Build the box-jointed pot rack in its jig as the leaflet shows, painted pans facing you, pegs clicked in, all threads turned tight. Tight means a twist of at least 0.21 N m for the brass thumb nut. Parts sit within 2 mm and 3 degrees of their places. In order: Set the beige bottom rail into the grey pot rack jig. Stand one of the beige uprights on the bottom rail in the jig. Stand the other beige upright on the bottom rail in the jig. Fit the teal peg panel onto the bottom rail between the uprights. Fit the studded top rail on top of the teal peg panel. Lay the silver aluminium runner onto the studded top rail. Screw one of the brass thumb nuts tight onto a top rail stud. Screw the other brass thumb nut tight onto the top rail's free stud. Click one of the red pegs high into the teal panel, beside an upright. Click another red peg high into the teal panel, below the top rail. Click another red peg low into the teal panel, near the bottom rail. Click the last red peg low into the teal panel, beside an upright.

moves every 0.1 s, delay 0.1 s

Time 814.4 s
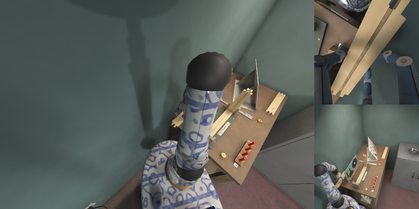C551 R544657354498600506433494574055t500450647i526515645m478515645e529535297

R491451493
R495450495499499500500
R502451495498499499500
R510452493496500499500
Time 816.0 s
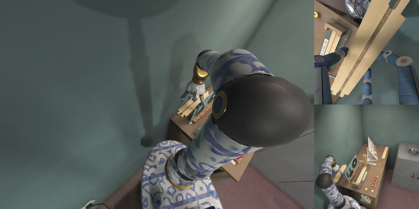C551 R547615347500600500433500574055t500450647i526515645m478515645e532529271

B451486500
B446484500
B443483500
B442483500
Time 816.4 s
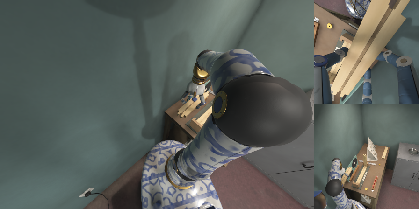C551 R547615347500600500433500574055t500450647i526515645m478515645e533529270

B444483500
B448484500
B454486500
B462489500
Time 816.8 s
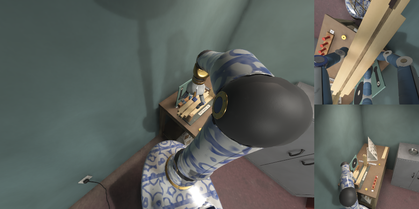C551 R547615347500600500433500574055t500450647i526515645m478515645e531529272

B471492500
B482495500
B493497500
B498497500
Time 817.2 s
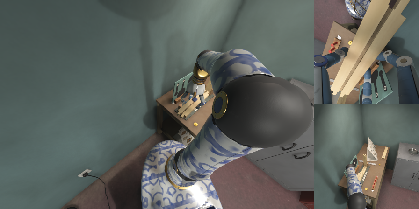C551 R547615347500600501433499574055t500450647i526515645m478515645e532529270

B496493500
B492487500
B489481500
B487476500
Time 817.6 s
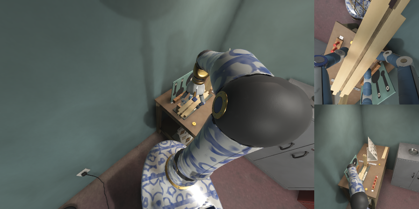C551 R547615347500600500433500574055t500450647i526515645m478515645e533529270

B484472500
B482468500
B480465500
B478463500
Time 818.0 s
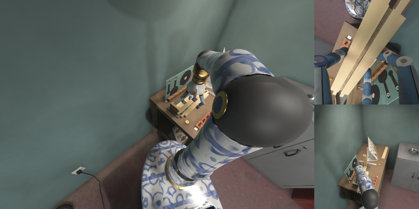C551 R547615347500600500433500574055t500450647i526515645m478515645e531529270

B477461500
B477459500
B477459500
B477460500
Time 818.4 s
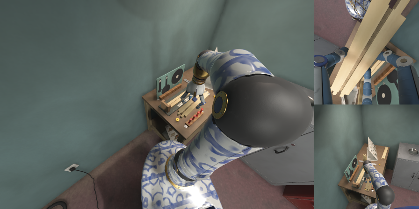C551 R547615347500600500433500574055t500450647i526515645m478515645e530529270

B477461500
B479463500
B480465500
B482468500
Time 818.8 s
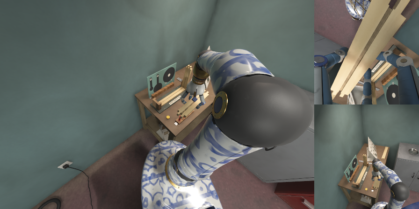C551 R547615347500600500433500574055t500450647i526515645m478515645e530529270

B484472500
B487477500
B490482500
B493487500
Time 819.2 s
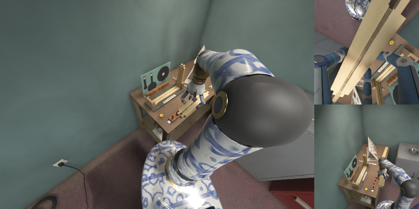C551 R547615347500600500433500574055t500450647i526515645m478515645e531529270

B495492500
B499496500
B503494500
B508485500
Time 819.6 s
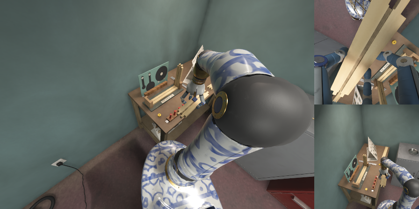C551 R547615347500600501433500574055t500450647i526515645m478515645e533529270

B512475500
B516466500
B520458499
B524452499
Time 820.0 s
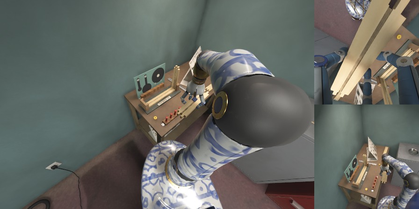C551 R547615347500600501433500574055t500450647i526515645m478515645e531529268

B526447499
B528444499
B528442499
B528441499
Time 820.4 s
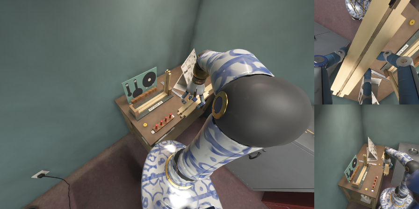C551 R547615347500600500433500574055t500450647i526515645m478515645e530529267

B528442499
B527445499
B525450499
B522456499
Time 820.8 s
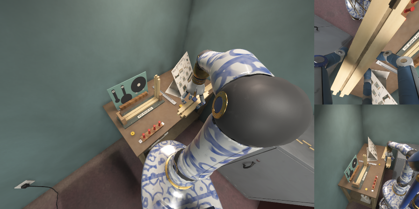C551 R547615347500600500433500574055t500450647i526515645m478515645e533529269

B518463500
B514470500
B510479500
B505490500
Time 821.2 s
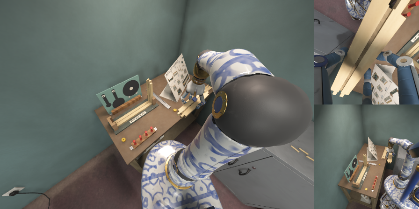C551 R547615347500600500433500574055t500450647i526515645m478515645e531529269

hold
hold
hold
hold
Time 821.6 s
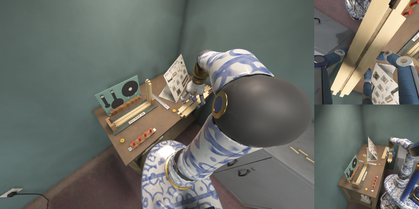C551 R547615347500600500433500574055t500450647i526515645m478515645e533529270

hold
hold
R484501500496501503500
R466502501492501507500
R455502502490501509500
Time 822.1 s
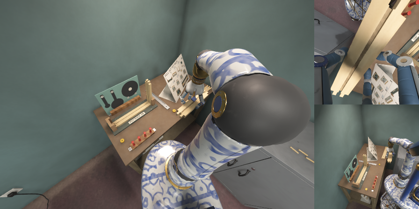C551 R546615347499600500433500574055t500450647i526515645m478515645e532529271

R450503501488501511500
R447503501488502512500
R446503501488502512500
R446504500487501512500
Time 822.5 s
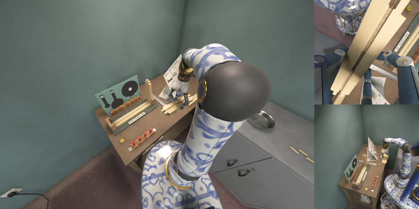C551 R523617347483597482435503576055t500450647i526515645m478515645e529531281

R447504501487501512500
R447504501488502512500
R446504501488502512500
R446504501488502512500
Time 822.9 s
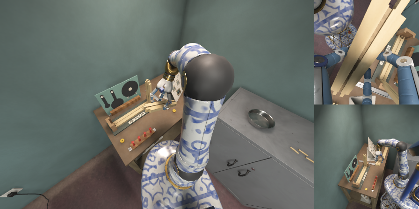C551 R498619347467587465436507576055t500450647i526515645m478515645e523534293

R446504501488502512500
R447504500488502512500
R447504501487502513500
R447506503487502513500
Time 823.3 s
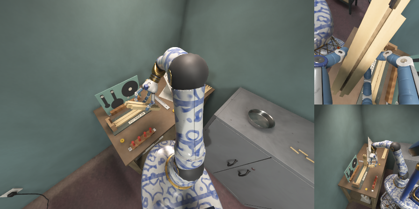C551 R474620347452573451436510577055t500450647i526515645m478515645e517539305

R447507505487503513500
R447508507486503514500
R448510509485503515500e481534534
R448512511484503516500
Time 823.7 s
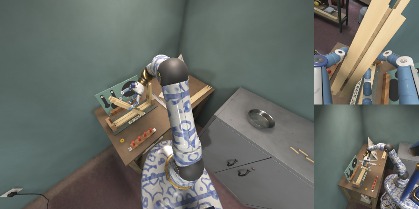C551 R450623348439551439436514576055t500450647i526515645m478515645e510550319

R448513512484503516500
R449514513483503516500
R451515514483503516500
R458514513485504514500
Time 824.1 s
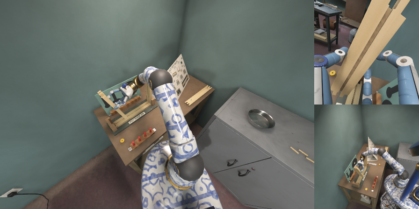C551 R427628353429519432435518574055t500450647i526515645m478515645e502570334

R467510510488504512500
R482505506
R494502503498501503500
R499499500499501501500
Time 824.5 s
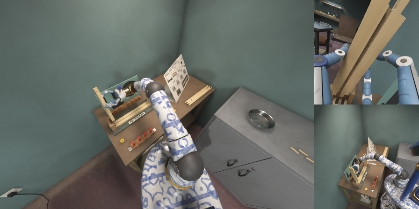C551 R413632357426496433434520572055t500450647i526515645m478515645e497590341

R500500500
hold
R500501500
R499505500
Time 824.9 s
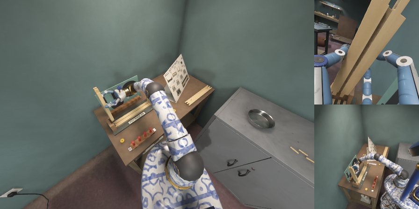C551 R412632357425495434434520573055t500450647i526515645m478515645e497590342

R498510499499501499500
R498512499
R498512499499501499500
R499512499
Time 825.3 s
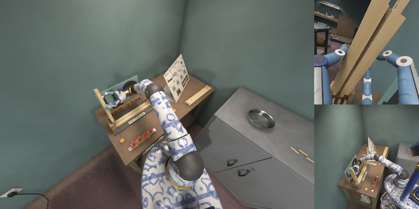C551 R412636357424495435435522573055t500450647i526515645m478515645e497592342

R499510500
R499506501
R498502502
R497500502
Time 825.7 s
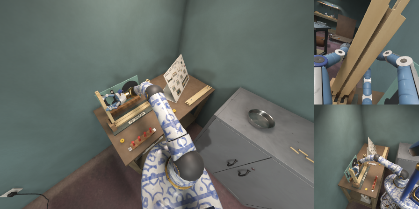C551 R411640357424495435436522573055t500450647i526515645m478515645e496596342

R498500501
R502501496504500503500
R506503490508501507500
R508506486510501509500
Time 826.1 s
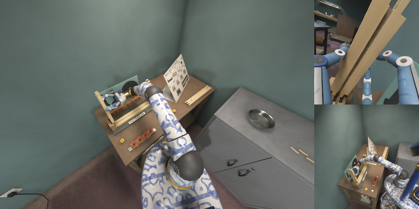C551 R411641357424495435435520574055t500450647i526515645m478515645e496596342

R508509486510501509500e500492498
R506506491506500505500
hold
hold
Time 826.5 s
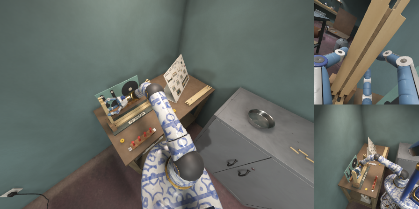C551 R414644352424495436435503576055t500450647i526515645m478515645e497592342

hold
R498505499
R497511498
R497512498
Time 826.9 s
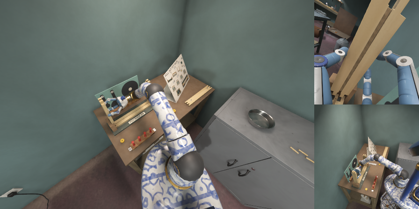C551 R414645351424495435435503576055t500450647i526515645m478515645e496593342

R498511498
R499511498501500499500
R499509499
R499509499501500498500
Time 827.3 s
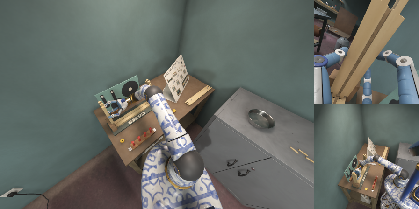C551 R413651351424496435435503576055t500450647i526515645m478515645e495597342

R499509499502500497500
R499507499502500498500
R500505499502501499500
R500503500501501499500
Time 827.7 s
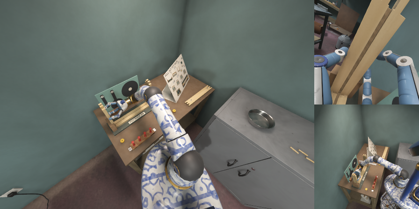C551 R412654350424500435435503576055t500450647i526515645m478515645e494598342

R500501500500500499500
hold
hold
hold
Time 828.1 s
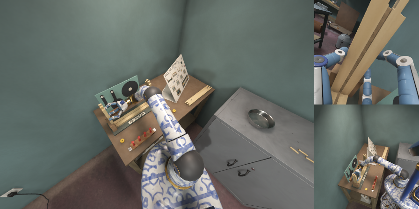C551 R412655350424501435435503576055t500450647i526515645m479515645e494598342

R501500500t500516498i501493499m503493498
Rt500505500i500498500m500496500
Rt500499500i501500500m499500500
Rt500499500i501500500m498500500
Rt500499500i502501500m497500500
Rt500498500i503501500m497500500
Rt500495500i508504500m492503500
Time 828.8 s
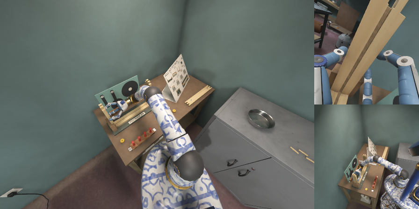C551 R412655350424501435435503576058t500447647i527516645m478517645e494598342

Rt500489500i518510501m479509501
R500499500t500491500i517510501m475511500
Rt500496500m483508501
Rt500502500
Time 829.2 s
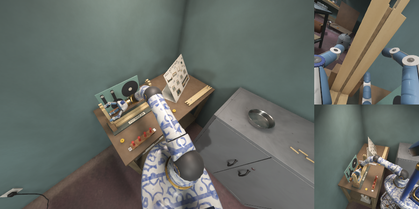C551 R412655350424501435435503576089t500438647i542524646m460524647e494598342

Rt500504500m498501500
R500500500t500505500i501501500
Rt500504500
Rt500504500
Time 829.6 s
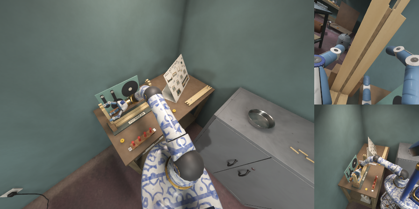C551 R412655350424501435435503576096t500441647i547527646m452528647e494598342

hold
hold
R509498509501499499500
R518495517503498498500t500502500i497498500m502498500
R518487520510496493500t500507500i492496500m507496500
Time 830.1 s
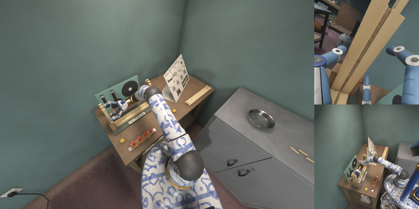C551 R414655352424502435435503576094t500444647i547527646m452528647e495598343

R513479519517493488500t500511500i489494500m510494500
R510473518521491485500t500510500i490494500m510494500
R511471517522490484500t500511500i490494500m510494500
R518470518523491484500t500512500i490494500m510494500
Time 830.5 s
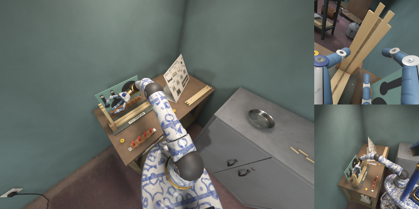C551 R421647360433529431428497569073t500455647i537522646m461522647e495589340

R525471520523491484500t500512500i490494500m511494500
R532473520521492486500t500513500i490494500m511494500
R537476519518494488500t500503500i499499500m502499500
R541478518516495490500t500506498i494496498m506496498e506476488
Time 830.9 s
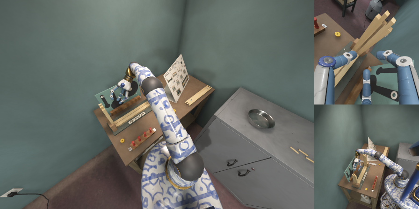C551 R432636370453564440418493557045t500470647i526515647m473515647e495577335

R543480518515495491500t500503500i498499500m502499500e506478488
R543481518515496492500t500504500i497498500m504498500
R543481518515496492500t500501500m501499500
R543482517514495491500t500507498i491495497m509495497
